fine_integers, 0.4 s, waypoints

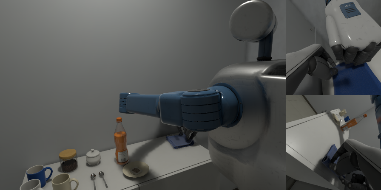R 633 -145 49, 33 0 -94, 1 100 0, 0, tips 22 56 175, 23 78 177, 9 64 89, -15 61 80, -31 59 72. L 729 -154 48, -7 0 -100, -1 100 0, 0, tips 22 -57 175, 23 -80 177, 9 -64 89, -14 -61 80, -31 -59 72. Camera -350 626 636, 90 -39 -21, -40 -91 -5
63256,-14508,4925,120,28057,1,0,2192,5602,17499,2321,7783,17662,909,6406,8865,-1463,6079,7966,-3125,5949,7247,72923,-15437,4845,96,-30755,16,0,2196,-5660,17537,2302,-8018,17692,918,-6415,8863,-1416,-6060,7957,-3116,-5912,7246

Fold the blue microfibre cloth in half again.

63262,-14878,4833,400,27984,2039,0,2625,8998,15977,2950,4544,16071,902,6419,8876,-1496,6126,7927,-3063,5944,7258,72974,-15811,4814,129,-30775,-1374,0,2560,-9140,15931,2943,-4642,16086,911,-6417,8853,-1434,-6095,7907,-3035,-5867,7255
